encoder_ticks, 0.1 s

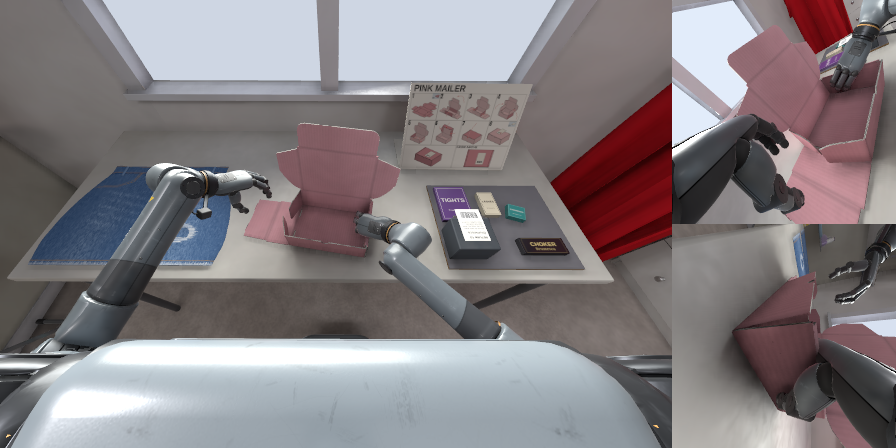R joints -4 32 -39 111 13 -33 -41, 506 -106 28, 64 -13 -76, 25 97 4, 5, tips 12 37 122, 25 58 123, 6 60 123, -14 62 120. L joints 1 43 -7 117 65 -62 -25, 523 240 138, 12 -14 -98, -67 72 -18, 62, tips 17 -8 123, 27 -86 125, 6 -86 125, -16 -86 121. Torso joints 668. Base. Camera 114 1 668, 53 0 -85, 0 -100 0
2005,2414,1606,3314,2190,1669,1583,5,12,37,122,25,58,123,6,60,123,-14,62,120,2057,2536,1971,3376,2782,1338,1760,62,17,-8,123,27,-86,125,6,-86,125,-16,-86,121,668,0,0,2048

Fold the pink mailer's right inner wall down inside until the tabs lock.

1999,2408,1600,3275,2181,1717,1564,1,19,53,117,25,56,122,6,58,123,-14,62,120,2064,2536,1968,3369,2783,1336,1761,62,17,-7,123,27,-86,125,6,-86,125,-16,-86,121,667,0,0,2048
